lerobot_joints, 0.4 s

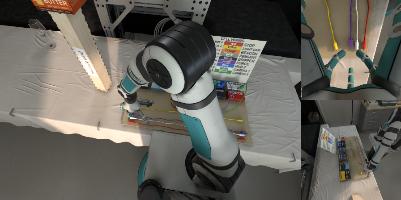R joints -54 32 121 -3 30 -67, 320 348 95, 0 -5 -100, -56 83 -4, 135, tips 0 -118 127, 112 -37 129, 13 18 147, -50 70 147, -22 -7 147. Torso joints 662. Base. Camera 5 201 869, 46 8 -88, 17 -99 0
{"j1.pos": -54.0, "j2.pos": 32.0, "j3.pos": 120.5, "j4.pos": -3.1, "j5.pos": 29.6, "j6.pos": -67.4, "grip.pos": 86, "thumb_x.pos": 0.0, "thumb_y.pos": -118.4, "thumb_z.pos": 126.9, "index_x.pos": 111.6, "index_y.pos": -36.5, "index_z.pos": 129.2, "middle_x.pos": 13.3, "middle_y.pos": 18.4, "middle_z.pos": 146.6, "ring_x.pos": -50.3, "ring_y.pos": 69.8, "ring_z.pos": 146.7, "little_x.pos": -21.5, "little_y.pos": -7.3, "little_z.pos": 147.0, "t1.pos": 662.5, "forward.pos": 0.0, "left.pos": 0.0, "turn_left.pos": 0.0}

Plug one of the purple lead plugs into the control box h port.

{"j1.pos": -54.0, "j2.pos": 32.5, "j3.pos": 120.4, "j4.pos": -2.4, "j5.pos": 28.9, "j6.pos": -68.0, "grip.pos": 86, "thumb_x.pos": 0.0, "thumb_y.pos": -118.3, "thumb_z.pos": 126.6, "index_x.pos": 111.6, "index_y.pos": -36.5, "index_z.pos": 129.2, "middle_x.pos": 13.1, "middle_y.pos": 18.7, "middle_z.pos": 147.2, "ring_x.pos": -50.3, "ring_y.pos": 69.0, "ring_z.pos": 146.8, "little_x.pos": -21.4, "little_y.pos": -7.3, "little_z.pos": 147.0, "t1.pos": 662.5, "forward.pos": 0.0, "left.pos": -0.1, "turn_left.pos": 0.0}
